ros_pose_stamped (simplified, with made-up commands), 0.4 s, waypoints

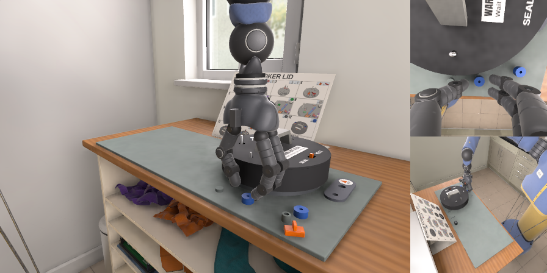R 646 -326 51, 1 -2 -100, 30 -95 2, 41, tips 0 -32 177, 15 31 178, -15 31 178. Base. Camera 362 -701 278, 43 86 -27, 89 -45 -1
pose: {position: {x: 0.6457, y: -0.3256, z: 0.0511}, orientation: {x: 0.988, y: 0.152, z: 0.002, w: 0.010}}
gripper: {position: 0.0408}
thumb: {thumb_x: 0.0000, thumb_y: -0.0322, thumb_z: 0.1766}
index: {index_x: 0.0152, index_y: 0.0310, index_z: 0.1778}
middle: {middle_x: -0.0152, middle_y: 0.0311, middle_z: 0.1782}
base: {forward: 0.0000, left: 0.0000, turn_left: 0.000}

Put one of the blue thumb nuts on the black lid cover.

pose: {position: {x: 0.6454, y: -0.3265, z: 0.0320}, orientation: {x: 0.988, y: 0.152, z: 0.003, w: 0.011}}
gripper: {position: 0.0285}
thumb: {thumb_x: 0.0000, thumb_y: -0.0253, thumb_z: 0.1755}
index: {index_x: 0.0152, index_y: 0.0260, index_z: 0.1778}
middle: {middle_x: -0.0152, middle_y: 0.0243, middle_z: 0.1772}
base: {forward: 0.0000, left: 0.0001, turn_left: 0.000}
